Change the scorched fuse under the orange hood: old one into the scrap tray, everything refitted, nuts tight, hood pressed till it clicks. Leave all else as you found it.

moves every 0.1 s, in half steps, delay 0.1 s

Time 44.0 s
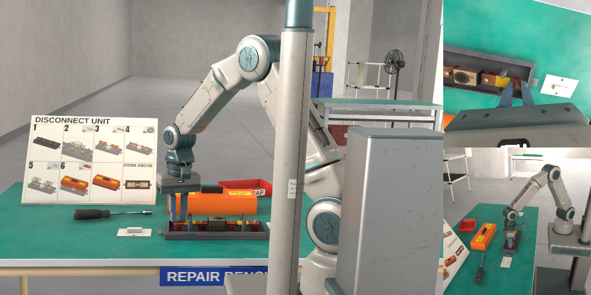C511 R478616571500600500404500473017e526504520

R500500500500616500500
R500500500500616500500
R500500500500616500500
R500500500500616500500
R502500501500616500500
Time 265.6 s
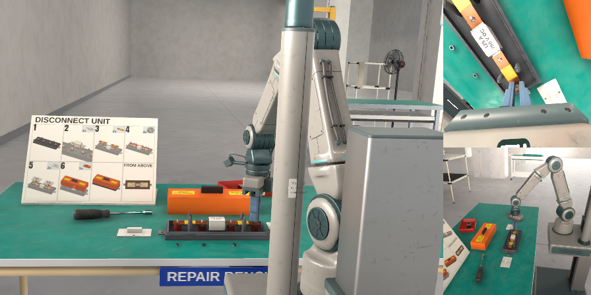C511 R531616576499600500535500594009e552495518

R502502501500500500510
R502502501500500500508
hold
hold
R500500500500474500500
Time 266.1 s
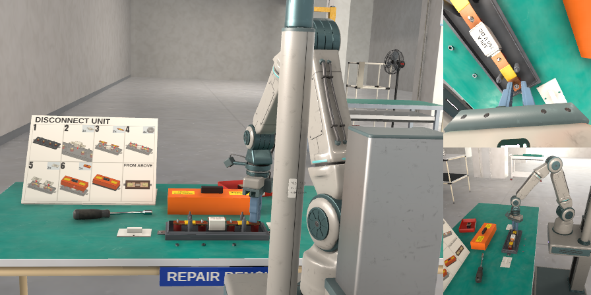C511 R531616576499600500536500593017e552495518

R500500500500428500500
R500500500500396500500
R500500500500384500500
R500500500500384500500
R500500500502384501500
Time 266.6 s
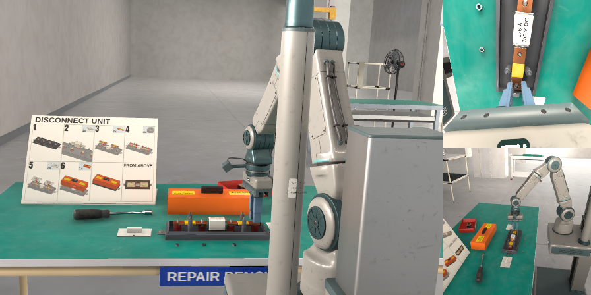C511 R531616576500600500462500593017e555495520

R500500500502382501500
R500498500500382500500e525502508
R500500500500384500500
R502500501500384500500
R501500498500384500500
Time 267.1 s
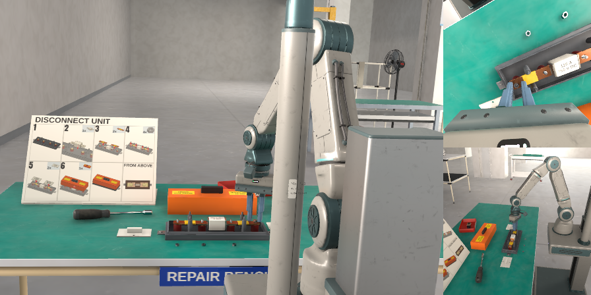C511 R531616576500600500401500513017e560495521

R500500500500384500500
R500500500500384500500
R500500500502382501500
R500500500502382501500
R503500500500384500500
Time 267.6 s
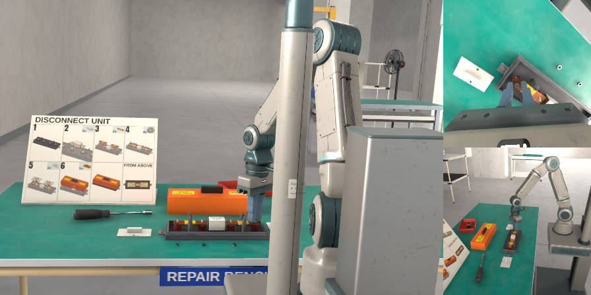C511 R531616576500600500440500420017e565496523

R502500501500384500500
R500500500500384500500
R500500500502384501500
R500498500502384501500
R500498500502382501500
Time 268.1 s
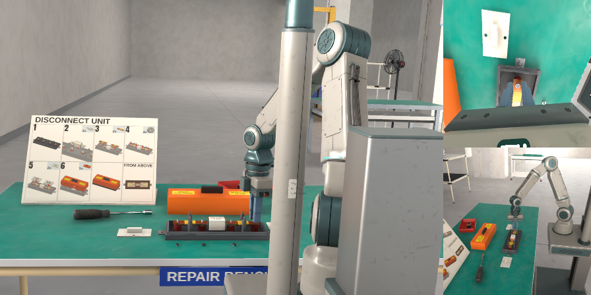C511 R532616576500600500540500408017e571497526

R500500500500382500500e539512520
R502500501500384500500
R502500501502384501500
R500500500502400501500
R500500500500426500500
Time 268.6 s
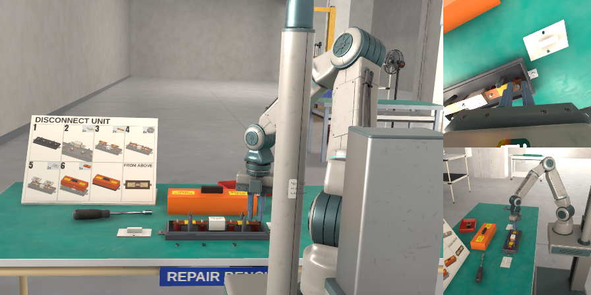C511 R532616576500600500599500489017e580500531

R500500500500456500483
hold
R501500498500496500500
hold
hold
hold
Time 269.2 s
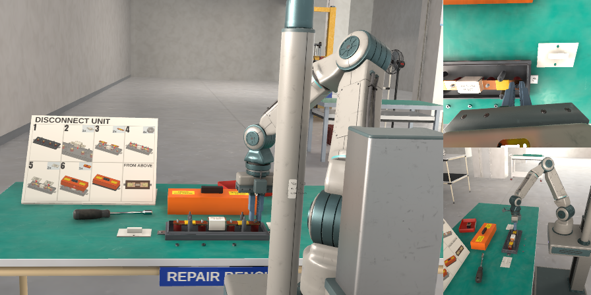C511 R532616576500600500599500517009e584502533

R500502500500550500500
R500502500500598500500
R500500500498618499500
R500502500498620499500
R500502500498620499500
